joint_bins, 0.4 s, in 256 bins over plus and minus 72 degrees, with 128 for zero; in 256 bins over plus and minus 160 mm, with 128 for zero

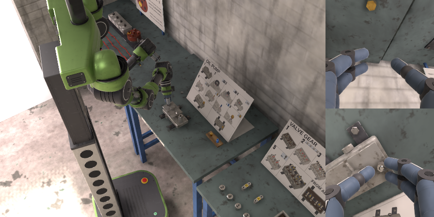R joints -55 32 48 -16 -112 -25, 395 188 938, 5 8 -100, 18 98 9, 13, tips 0 -16 145, 12 15 147, -12 15 147. L joints 21 -14 125 -47 -87 -83, 398 444 1084, 39 27 -88, -44 89 8, 32, tips 0 25 145, 12 -24 147, -12 -24 147. Torso joints 820. Base. Camera 35 -1225 2517, 15 65 -75, 95 -30 -8

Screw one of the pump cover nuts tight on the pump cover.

123 111 155 100 159 57 28 128 128 128 128 128 128 128 128 128 127 127 129 128 127 128 65 128 128 128 128 128 128 128 128 128 128 128 128 128
